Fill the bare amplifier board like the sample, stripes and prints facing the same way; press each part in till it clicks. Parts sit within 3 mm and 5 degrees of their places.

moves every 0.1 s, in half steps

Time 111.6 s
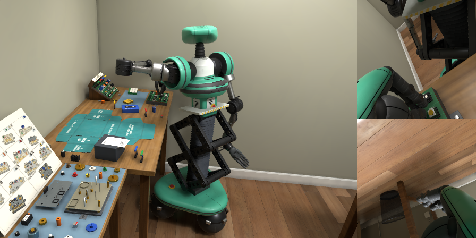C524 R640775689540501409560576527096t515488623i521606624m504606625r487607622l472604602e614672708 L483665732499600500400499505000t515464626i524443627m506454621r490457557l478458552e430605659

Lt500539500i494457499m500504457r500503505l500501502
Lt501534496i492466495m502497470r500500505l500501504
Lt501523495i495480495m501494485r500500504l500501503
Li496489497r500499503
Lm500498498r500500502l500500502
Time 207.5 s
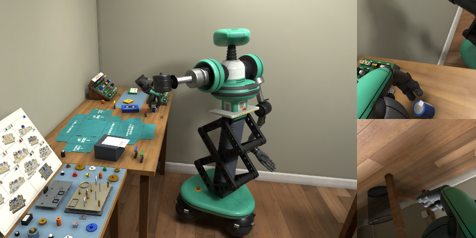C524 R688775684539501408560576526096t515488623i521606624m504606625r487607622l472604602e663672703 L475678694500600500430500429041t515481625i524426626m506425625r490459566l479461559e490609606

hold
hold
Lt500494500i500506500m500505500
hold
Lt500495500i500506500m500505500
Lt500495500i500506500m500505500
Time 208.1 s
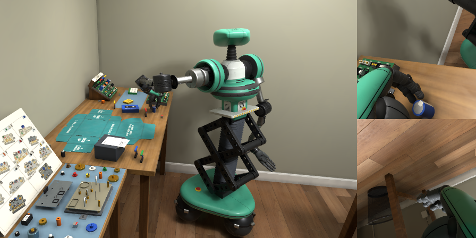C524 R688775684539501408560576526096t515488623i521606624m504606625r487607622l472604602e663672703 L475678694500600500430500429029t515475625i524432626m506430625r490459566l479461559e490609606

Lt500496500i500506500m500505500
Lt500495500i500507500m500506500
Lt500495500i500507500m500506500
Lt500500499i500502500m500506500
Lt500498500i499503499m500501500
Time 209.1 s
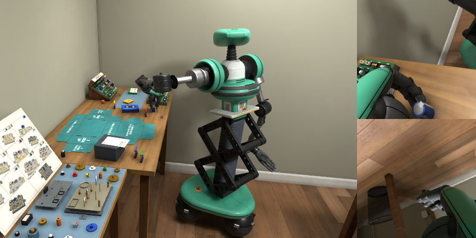C524 R688775684539501408560576526096t515488623i521606624m504606625r487607622l472604602e663672703 L475678694500600500430499429018t515471624i525439626m507438625r490459563l479461557e490609606

L500476500r500500497l501499498
L500464500r500500497l500500498
L501454501
L501452501r500500497l500500498
L500462500
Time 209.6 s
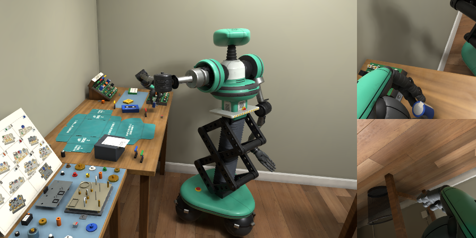C524 R688775684539501408560576526096t515488623i521606624m504606625r487607622l472604602e663672703 L476669694499600500430499429018t515471625i524439626m507438625r490460559l479460554e491608605

hold
Lr499499498l500499498
hold
hold
L501480516t502488497m499504499r500498499l500499499
L500462534500498500500
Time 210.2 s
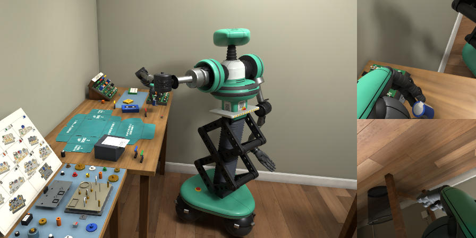C524 R688775684539501408560575526096t515488623i521606624m504606625r487607622l472604602e663672703 L475665696500600500430500429018t515471625i524439626m506438625r490458556l478459551e491608605

L500452565499494499500
L500460591499492499500
L500468610499490499500
L499478615499490499500
L499486615499490499500t502487496i499508497m500505498
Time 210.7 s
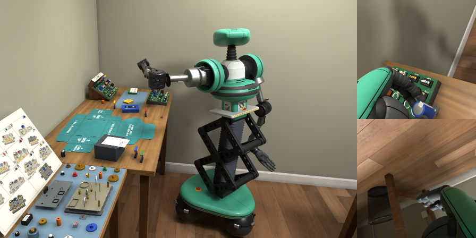C524 R688775684539501408560576526096t515488623i521606624m504606625r487607622l472604602e663672703 L475656720502600498435499424018t515471624i524439626m506438625r490457556l478458550e482609622

L499492615500490500500e475500596
L501496615500490500500e480498602
L500502616500490500500e489498599
L500510616500490500500e496504603
L499514615500490500500e504504603
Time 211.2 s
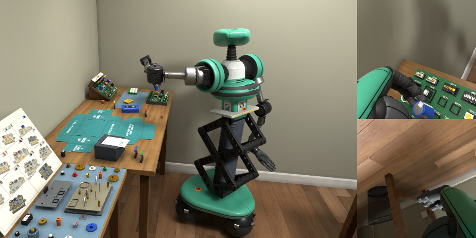C524 R688775684539501408560576526096t515488623i521606624m504606625r487607622l472604602e663672703 L476657749503600497442499418017t515471624i524439626m506438625r490457556l478458550e478610648

L499522612500490500500e511508605
L499528609500490500500e520510605
L499536595500490500500
L500542579501492501500
L499544552
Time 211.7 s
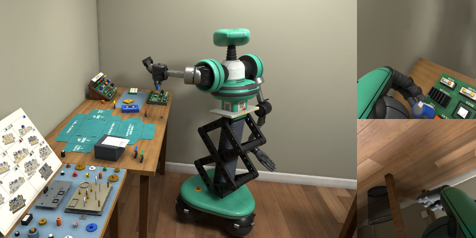C524 R688775684539501408560576526096t515488623i521606624m504606625r487607622l472604602e663672703 L476665773504600497448499414017t515471624i524439626m506438625r490457556l478458550e483613673

L497538528501498501500
L496524510
hold
hold
hold
L499504499504500504500t501490498i498507498m500504499
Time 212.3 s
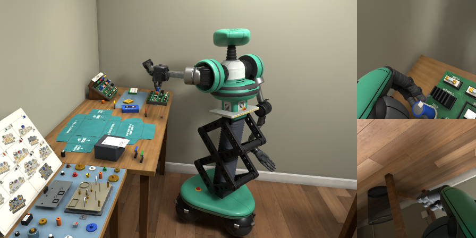C524 R689775684539501408560576526096t515488623i521606624m504606625r487607622l472604602e663672703 L476669775504600497449499414017t515471624i524439626m506438625r490457556l478458550e485615678

L500508500506500506500t501491498m500503499
L501508499506500506500t501492498i499506498l500500501
L501504499t501492498m500502499r500500501
L500504500i499505499
L500506500t501493499r500501501l501501501
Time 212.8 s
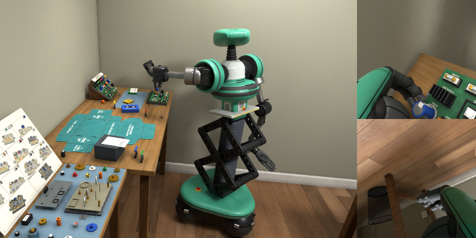C524 R688775684539501408560576526096t515488623i521606624m504606625r487607622l472604602e663672703 L475670775501600500449501414018t515472624i524439626m506438625r490457557l478458551e484616676

L500506500500496497500r500501501l501501502
L500504500501494499500r500500501
L500502500500500500500r500500501
L500500500500508500500r500500501
L500500500
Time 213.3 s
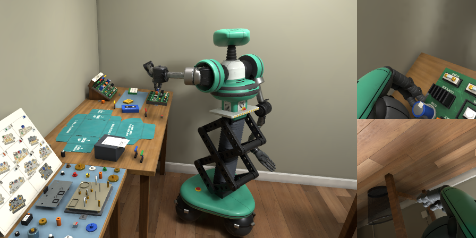C524 R688775684539501408560576526096t515488623i521606624m504606625r487607622l472604602e663672703 L476671775501600500450501414019t515472625i524439626m506438625r490458558l478459553e484617676

L500500500500500500500
hold
Ll500500501
hold
hold
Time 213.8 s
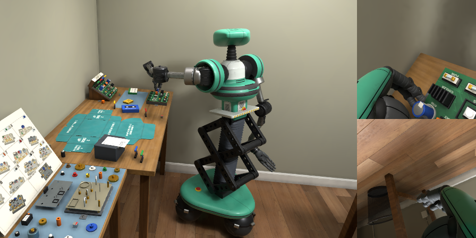C524 R688775684539501408560576526096t515488623i521606624m504606625r487607622l472604602e663672703 L476671775501600500449501414019t515472625i524439626m506438625r490458559l478459554e484617676

Lt500497499i500503499m500501500
Lt500499500i500500501m500501500
Lt500501500i500499500m500499500l500500499
Lt500502500i500498500m500498500
Lt500502500i500498499m500497500
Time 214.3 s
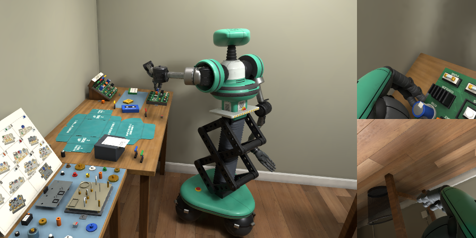C524 R689775684539501408560576526096t515488623i521606624m504606625r487607622l472604602e663672703 L476671775501600500449501414022t514473625i524437626m506436625r490458559l478459553e484617676

Lt500503500i500497500m500497500
L500500500t501504500i499492500m500495500r500500502l501501502
Lt501502500r500502503l501502503
Li500496499r500502504
Lr500502503l501501503
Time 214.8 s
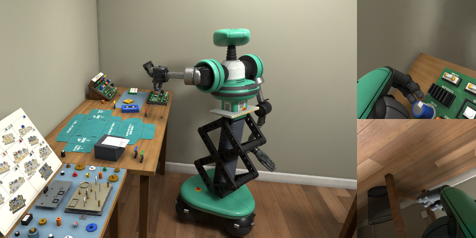C524 R688775684539501408560576526096t515488623i521606624m504606625r487607622l472604602e663672703 L476671775501600500449501414032t515477625i524430626m506431626r490459561l479461556e484617676

Lr500500502l500500502
Lr500500502l500500502
L500494500r500500502
L500484500r500500502l500500501
L500478500l500499501
L500478500
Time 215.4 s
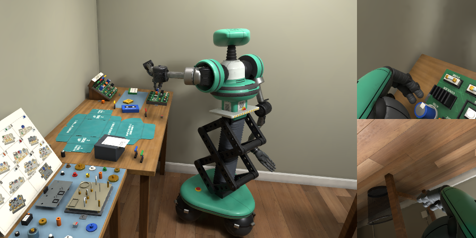C524 R688775684539501408560576526096t515488623i521606624m504606625r487607622l472604602e663672703 L476669775501600501449501414032t515477625i524430625m506430626r490460566l478461559e484616676

L500484500
hold
hold
hold
Lt500493500i500505500m500506500
hold
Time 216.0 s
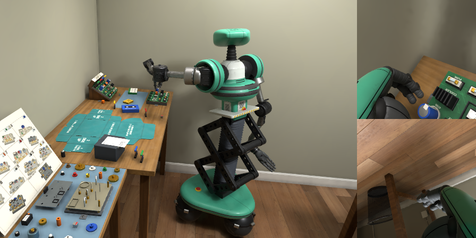C524 R688775684539501408560576526096t515488623i521606624m504606625r487607622l472604602e663672703 L475667775501600500449501414029t515475625i524431625m506432626r490460566l478461559e484615676

Lt500494500i500505500m500506500
Lt500495500i500505500m500506500
Lt500495500i500505500m500506500
Lt500494500i500505500m500506500
Lt500494500i500505500m500506500
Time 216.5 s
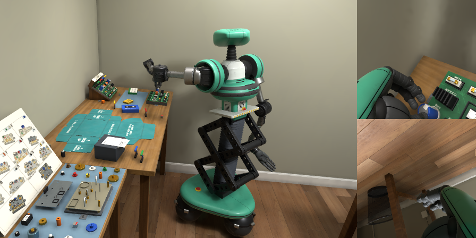C524 R688775684539501408560576526096t515488623i521606624m504606625r487607622l472604602e663672703 L476667775501600500449501414012t515467625i524439625m506441626r490460566l478461559e484615676

Lt500494500i500505500m500506500
Lt500494500i500506500m500506500
Lt500495500i499506500
L500498500499502501500t500497499m500501499
L500498500499506501500t500494498i499502499m500503498r500500499
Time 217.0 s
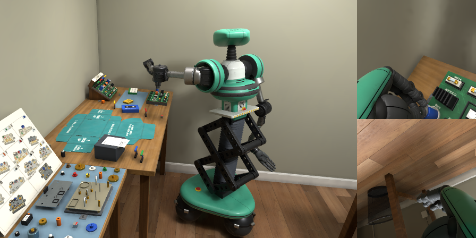C524 R688775684539501408560576526096t515488623i521606624m504606625r487607622l472604602e663672703 L476667775501600500448501414000t515459625i524447626m506449626r490460566l478461559e484615676

L500502500500508503500t500490496i499503498m500505497r500500498l501500498
L500510500t500491497r500500497e501496507
L500516500499502501500t500495499i500501500m500502499r500500497l501500497
L501518501t500496499i500501500r500500497
L501526501t500492497i499503499m499504498r500499498l500500498
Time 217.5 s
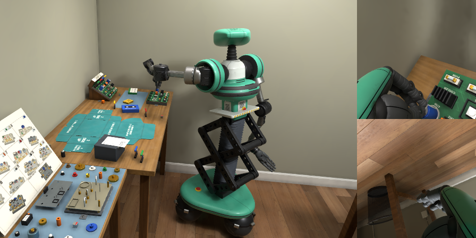C524 R689775683539501408560576526096t515488623i521606624m504606625r487607622l472604602e663672704 L476668775500600500445500416000t516456624i523447625m506449625r490460562l479460556e485614677

L499534501t501489496i499505498m499506498r500499497l500500498
L499536501l500500498
Lt501488496m500505497r500500497l500499498
L500526500r500499497l500499498
L499508499l500499498
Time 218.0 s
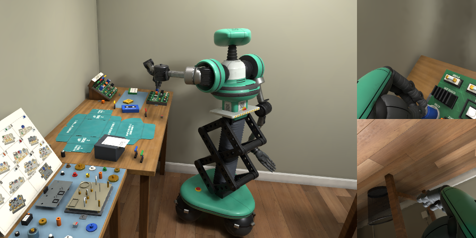C524 R689775683539501408560576526096t515488623i521606624m504606625r487607622l472604602e663672704 L476668775499600500446500416000t515456624i524448625m506450625r491459558l479460553e485615678

L499490499
L499470499r499499499l500499499
L499458499l500499499
L501462499r499499499
L501478499r500499499
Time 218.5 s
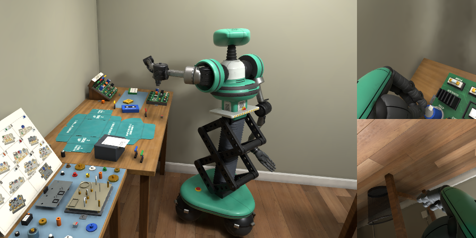C524 R688775684539501408560576526096t515488623i521606624m504606625r487607622l472604602e663672703 L475663775500600499445499416000t516455624i524448625m506450625r490458556l478458551e484612677

L500490500
hold
hold
Lt500493498i499503499m500504499r500499499l500500499
L499498499500498500500t500497499i500501500m500502500r500499500
L486500486500486500500t500502499i500497500m500497500r500501502l500501501
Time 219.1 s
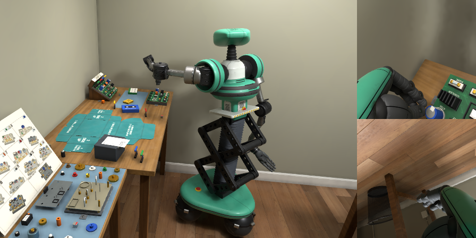C524 R689775684539501408560576526096t515488623i521606624m504606625r487607622l472604602e663672703 L475661775500600499446499416000t516456625i524447626m507449626r490457556l478458550e484612677

L469500466500470500500t500511500i501491500m500490500r500502506l501501503
L451500442500452500500t499516500i501487500m500485500r500501506l501502507e472484415
L439498428500440500500i500490500r500502507l501501505e473478400
L434498422500434500500r500501505e480478398
L432500424501432501500r500501503l500500502e487484405
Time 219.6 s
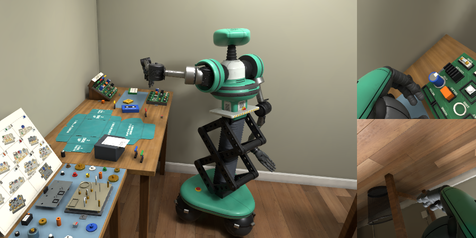C524 R688775684539501408560575526096t515488623i521606624m504606625r487607622l472604602e663672704 L462661759500600499489499401023t515472624i524434625m507434626r490460565l479460557e478608657

L431500425501432501500r500500502e494482415
L432502424500432500500l500500502
L432498424500432500500
L432500424500432500500l500501501
L431502422500432500500
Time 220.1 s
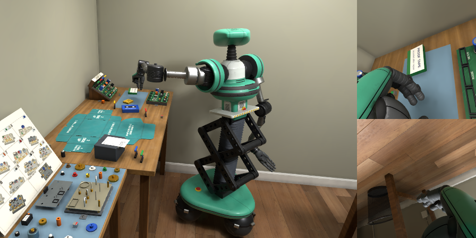C524 R689775684539501408560576526096t515488623i521606624m504606625r487607622l472604602e663672703 L444661740500600500546500411024t515473624i524434625m507434626r490460566l478461559e478605638

L431502422500432500500
L432504424500432500500
L432504424500432500500e506494475
L432506424500432500500
L432504424499432501500
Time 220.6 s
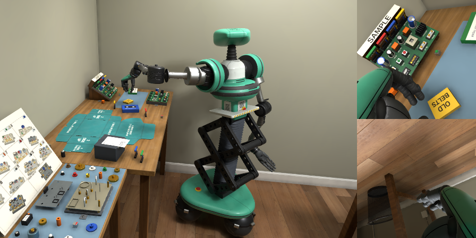C524 R689775684539501408560575526096t515488623i521606624m504606625r487607622l472604602e663672704 L428662723500600501585500447024t515473624i524434625m507434626r490460566l478461559e480605630

L434508422499432501500
L432508424499432501500
L436512428500436500500
L442512436500442500500
L455512449500454500500e496498516
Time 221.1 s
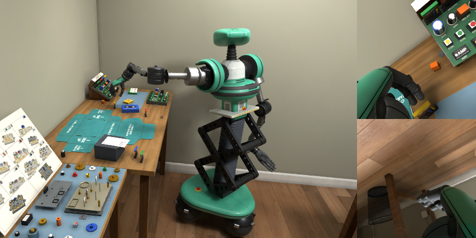C524 R688775684539501408560576526096t515488623i521606624m504606625r487607622l472604602e663672704 L411665703500600501600500504024t515473624i524434625m507434626r490460566l478461559e480606630

L469514463499466501500
L482510479499482501500
L492506492499492501500
L499502499500498500500
hold
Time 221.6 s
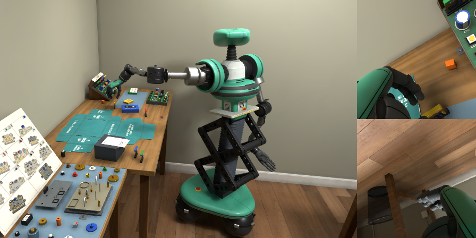C524 R688775684539501408560576526096t515488623i521606624m504606625r487607622l472604602e663672703 L407667700500600500599500517024t515473624i524434625m507434626r490460566l478461559e479606632

hold
hold
L500520503
L501538504499500499500
L501544504
L500532503
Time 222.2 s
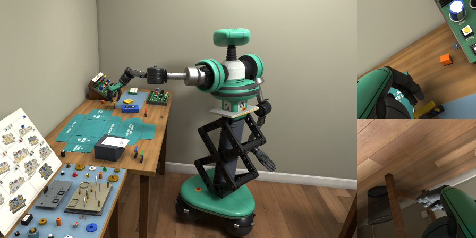C524 R688775684539501408560576526096t515488623i521606624m504606625r487607622l472604602e663672703 L408673700500600500599500517024t515473624i524434625m507434626r490460566l478461559e479608634

L500522500
L500512500
L500504500
hold
hold
Lt500495500i500505500m500506500
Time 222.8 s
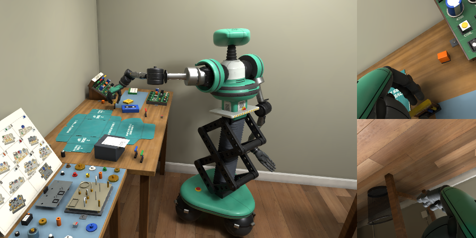C524 R688775684539501408560576526096t515488623i521606624m504606625r487607622l472604602e663672703 L408676700500600500599500516023t515473624i524434625m507434626r490460566l478461559e479609634

hold
L500500500t500495500i500505500m500506499
Lt500496500i500505500m500506499
Lt500496500i500505500m500506500
Lt500496500i500505500
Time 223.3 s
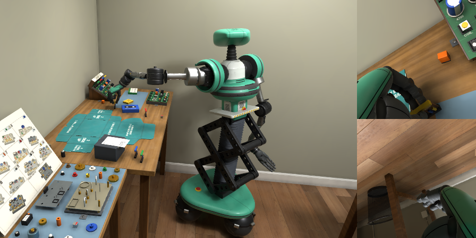C524 R688775684539501408560576526096t515488623i521606624m504606625r487607622l472604602e663672703 L408676700500600500599500516007t515465624i524443625m507444626r490460566l478461559e479609634

Lt500495500i500505500m500505500
Lt500499500i500503500m500501500
Lt500495498i499502499m499502498r500500499
Lt501490496i498503498m499504497r500500497l501499498
Lt501487496i498504498m499506497
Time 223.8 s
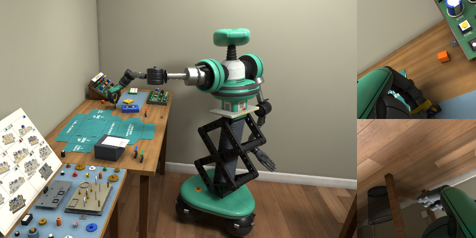C524 R688775684539501408560576526096t515488623i521606624m504606625r487607622l472604602e663672703 L408676700500600500599500516004t515464624i523444625m506445625r490460564l479461558e479609634

Li499505498r500500497l501499497
L500494500i499506498r500500497
L500488500r500500497l500500498
L500476500r500500497l500500498
L500462500
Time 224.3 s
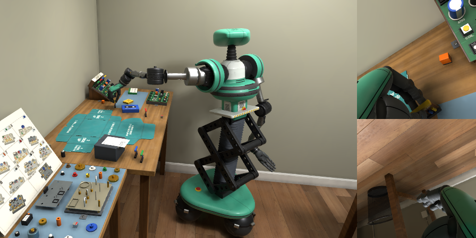C524 R688775684539501408560576526096t515488623i521606624m504606625r487607622l472604602e663672703 L408674700500600500599500516004t515464624i523444625m506445625r490460561l479460555e479608634

L500454500r500500497l500499498
L501454499
L501464499r500499498l500499498
L500480500
hold
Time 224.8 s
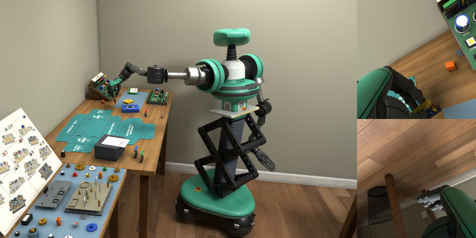C524 R689775684539501408560576526096t515488623i521606624m504606625r487607622l472604602e663672703 L408664700500600500599500516004t515464624i523444625m506445625r490459557l478459552e479606632

Lr499499499l500499499
L500500500
L503498503
L516492518500502500500r500499499e499490507
L533488541501504501500
L551486568501508501500
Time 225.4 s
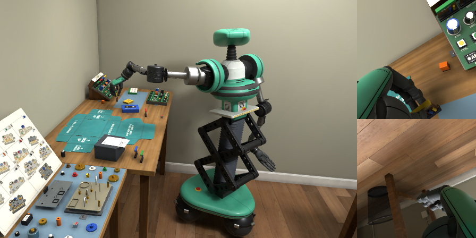C524 R688775684539501408560575526096t515488623i521606624m504606625r487607622l472604602e663672703 L412663705500600500599500515004t515464624i523444625m506445625r490458556l478458551e479605634

L564488586500510500500
L572492595499512501500
L575494598499510501500t500489497r500499500e496492555
L574496596501510501500e497490559
L574496596501510501500e499494566
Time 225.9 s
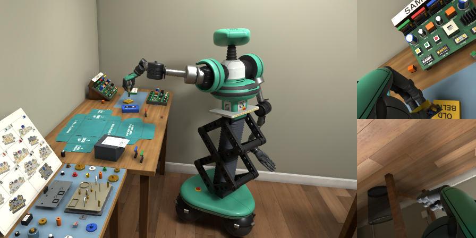C524 R689775684539501408560575526096t515488623i521606624m504606625r487607622l472604602e663672704 L428661726499600500600501506004t515464625i523444625m506445625r490457556l478458551e478603645

L574500596500512500500e501498569
L574502596500512500500e506498574
L572500595500510500500e510500578
L572502595501510501500e514502579
L574506596501512501500e518506581
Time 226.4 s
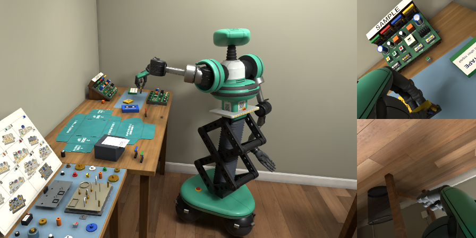C524 R688775684539501408560576526096t515488623i521606624m504606625r487607622l472604602e663672703 L446662750498600500600502497004t515464625i523445625m506445625r490457556l478458551e480603664

L572506595501512501500e524504581
L569508589499510501500e531504582
L564510581499508501500e534504576
L549512564501506501500
L535514544501506501500
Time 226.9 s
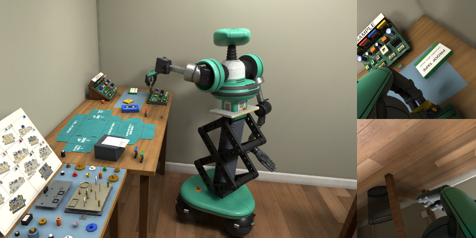C524 R689775684539501408560576526096t515488623i521606624m504606625r487607622l472604602e663672704 L463665772497600500599503489004t515464625i523445625m506445625r490457556l478458551e487605683

L517510523
L507506510
hold
hold
hold
L499502499499498499500
